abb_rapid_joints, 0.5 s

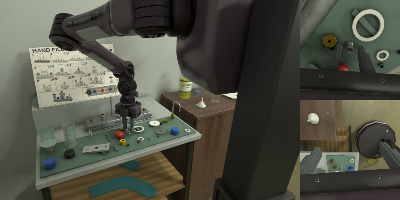R joints 152 58 -146 115 -79 26 -151, 420 -332 363, -1 0 -100, -96 -26 1, 110. L joints 78 45 -117 97 -56 -13 97, 416 222 40, 0 0 -100, -68 -73 0, 30. Torso joints 841. Camera -404 382 531, 88 -28 -39, -31 -95 1
T_ROB_R: MoveAbsJ [151.8,58.1,-146.2,114.9,-78.8,25.9,-151.0], vmax, fine, tool0;
T_ROB_R: g_MoveTo 110.0;
T_ROB_L: MoveAbsJ [77.6,44.9,-116.7,97.1,-55.5,-12.9,97.4], vmax, fine, tool0;
T_ROB_L: g_MoveTo 29.6;
Set_torso [841.1];

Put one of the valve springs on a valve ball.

T_ROB_L: MoveAbsJ [78.6,45.7,-116.2,98.3,-56.8,-12.6,97.9], vmax, fine, tool0;
T_ROB_L: g_MoveTo 9.6;
